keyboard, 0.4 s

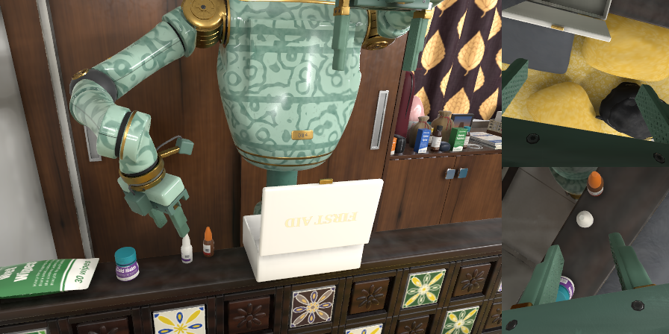R -143 324 535, 20 93 32, 84 0 -53, 48. L 189 22 515, 0 100 0, 97 0 22, 110. Camera 427, 1 36 93, 100 -2 0

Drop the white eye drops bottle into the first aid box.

R> d13 f46 w21
